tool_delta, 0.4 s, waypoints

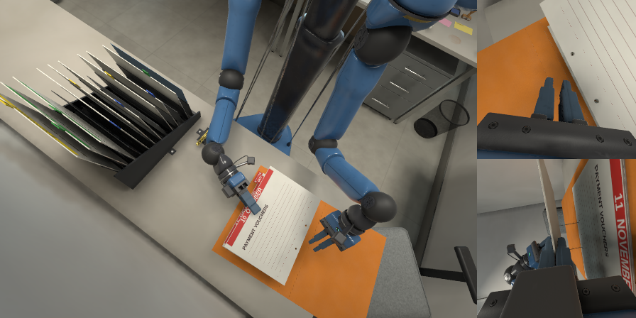R 126 669 103, 62 12 -78, -11 99 7, 6. L 318 679 3, -38 84 -38, -42 21 88, 13. Base. Camera 760, 10 92 37, 99 -11 0

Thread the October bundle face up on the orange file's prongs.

R498541506496500499494 L500500500 B500500500
